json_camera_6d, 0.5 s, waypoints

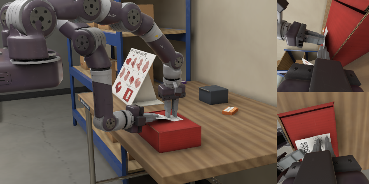R 129 85 1393, 1 92 40, 94 -14 31, 17. L 59 95 1348, 77 -2 63, -9 99 15, 0. Base. Camera 494, -3 -97 -23
{"right": {"position": [0.129, 0.085, 1.393], "rotation": [-0.338, -0.370, 0.865, 0.941, -0.145, 0.306], "gripper": 0.017}, "left": {"position": [0.059, 0.095, 1.348], "rotation": [0.628, 0.170, -0.759, -0.090, 0.985, 0.146], "gripper": 0.000}, "base": [0.000, 0.000, 0.000]}

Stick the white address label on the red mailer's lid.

{"right": {"position": [0.129, 0.091, 1.393], "rotation": [-0.338, -0.369, 0.866, 0.941, -0.147, 0.305], "gripper": 0.017}, "left": {"position": [0.057, 0.094, 1.347], "rotation": [0.628, 0.163, -0.761, -0.086, 0.986, 0.141], "gripper": 0.015}, "base": [0.000, 0.000, 0.000]}
